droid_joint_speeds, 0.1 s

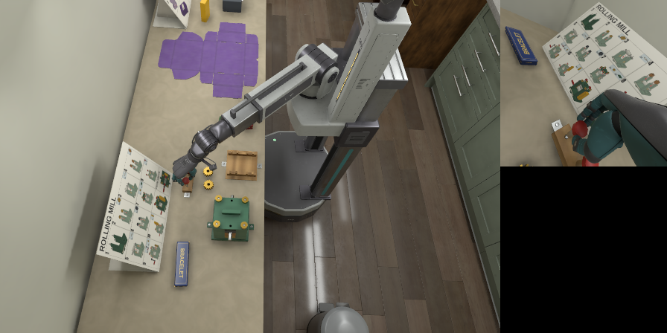R joints -39 86 101 -9 -50 15, 596 427 83, 0 0 -100, 89 45 0, 24, tips 15 28 122, 24 67 123, 6 67 123, -8 30 73, -16 31 63. Torso joints 704. Base. Camera 429 1041 1370, -7 -47 -88, -100 3 6

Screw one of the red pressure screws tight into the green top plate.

[0.00, 0.05, -0.006, 0.01, -0.04, -0.01, 0.91, 0.000, 0.000, 0.000, 0.000, 0.000, 0.000, 0.000, -0.005, -0.010, 0.001, -0.004, -0.011, -0.005, 0.001, -0.015, 0.000, 0.000, 0.000, 0.00]
